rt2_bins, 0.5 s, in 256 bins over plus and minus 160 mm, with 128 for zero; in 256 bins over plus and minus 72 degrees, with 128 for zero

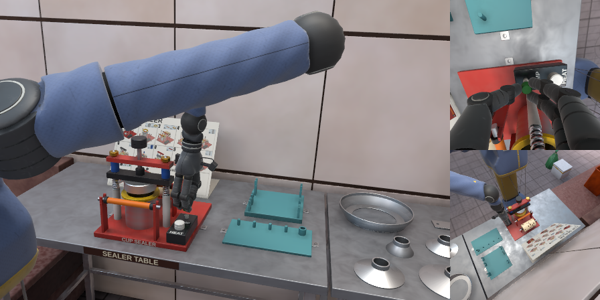R 610 -358 103, -2 7 -100, -98 17 3, 10, tips 0 -17 176, 15 16 178, -15 15 178. Base. Camera -452 -701 659, 93 20 -32, 22 -97 4

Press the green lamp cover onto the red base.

0 128 128 122 128 128 128 255 128 128 128 128 128 128 128 128 128 128 128 128
